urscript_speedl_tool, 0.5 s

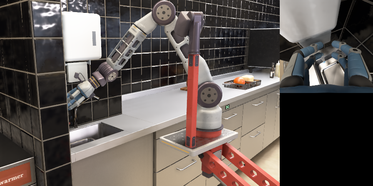R -350 299 1184, -77 57 -28, -34 0 94, 21, tips 17 -15 144, 18 22 146, -18 22 146, -18 -22 146. Base. Camera 1337, 0 21 98, 100 1 0

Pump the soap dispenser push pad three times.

speedl(in_tool([-0.047, 0.038, -0.072, 0.00, 0.00, 0.00]), a=5)
rq_move(146)
set_thumb([0.003, -0.020, -0.001])
set_index([0.000, 0.009, 0.000])
set_middle([0.000, 0.008, 0.000])
set_ring([0.000, -0.011, 0.000])
set_base([0.000, 0.001, 0.003])
